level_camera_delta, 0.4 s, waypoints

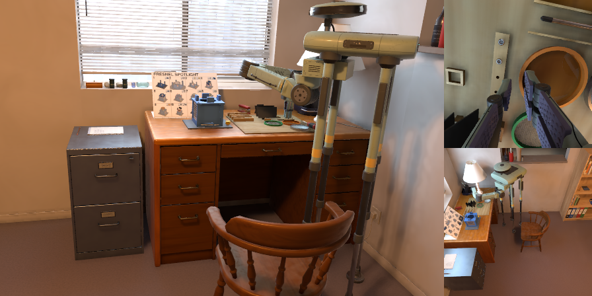R 428 526 2376, -1 100 -1, 41 0 -91, 19. Base. Camera 576, 1 31 95, 100 -5 0

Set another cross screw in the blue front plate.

R511504537501499499500 B500500500
